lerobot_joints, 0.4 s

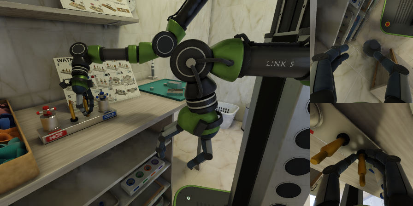R joints -17 33 59 40 -90 93, 612 19 60, -1 -1 -100, 26 -96 1, 19, tips 0 -19 145, 12 18 146, -12 17 146. L joints 0 -44 136 0 -110 0, 209 221 52, 38 -1 -93, -93 0 -38, 60, tips 0 39 145, 12 -38 146, -12 -38 146. Torso joints 688. Base. Camera 193 521 314, 21 -91 -36, -98 -22 -2
{"right_j1.pos": -17.4, "right_j2.pos": 32.7, "right_j3.pos": 58.6, "right_j4.pos": 39.5, "right_j5.pos": -90.0, "right_j6.pos": 92.7, "right_grip.pos": 15, "right_thumb_x.pos": 0.0, "right_thumb_y.pos": -18.9, "right_thumb_z.pos": 144.8, "right_index_x.pos": 11.5, "right_index_y.pos": 18.0, "right_index_z.pos": 145.7, "right_middle_x.pos": -11.5, "right_middle_y.pos": 17.4, "right_middle_z.pos": 145.9, "left_j1.pos": 0.2, "left_j2.pos": -44.0, "left_j3.pos": 135.7, "left_j4.pos": 0.0, "left_j5.pos": -109.6, "left_j6.pos": -0.5, "left_grip.pos": 47, "left_thumb_x.pos": 0.0, "left_thumb_y.pos": 38.9, "left_thumb_z.pos": 145.2, "left_index_x.pos": 11.5, "left_index_y.pos": -37.8, "left_index_z.pos": 146.5, "left_middle_x.pos": -11.5, "left_middle_y.pos": -37.8, "left_middle_z.pos": 146.5, "t1.pos": 687.7, "forward.pos": 0.0, "left.pos": 0.0, "turn_left.pos": 0.0}

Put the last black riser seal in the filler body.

{"right_j1.pos": -17.5, "right_j2.pos": 33.0, "right_j3.pos": 55.8, "right_j4.pos": 39.6, "right_j5.pos": -88.1, "right_j6.pos": 91.2, "right_grip.pos": 4, "right_thumb_x.pos": 0.0, "right_thumb_y.pos": -12.4, "right_thumb_z.pos": 142.7, "right_index_x.pos": 11.5, "right_index_y.pos": 13.5, "right_index_z.pos": 144.4, "right_middle_x.pos": -11.5, "right_middle_y.pos": 11.8, "right_middle_z.pos": 144.1, "left_j1.pos": 0.2, "left_j2.pos": -44.0, "left_j3.pos": 135.7, "left_j4.pos": 0.0, "left_j5.pos": -109.6, "left_j6.pos": -0.4, "left_grip.pos": 48, "left_thumb_x.pos": 0.0, "left_thumb_y.pos": 39.3, "left_thumb_z.pos": 145.1, "left_index_x.pos": 11.5, "left_index_y.pos": -38.6, "left_index_z.pos": 146.5, "left_middle_x.pos": -11.5, "left_middle_y.pos": -38.6, "left_middle_z.pos": 146.5, "t1.pos": 687.7, "forward.pos": 0.0, "left.pos": 0.0, "turn_left.pos": 0.0}
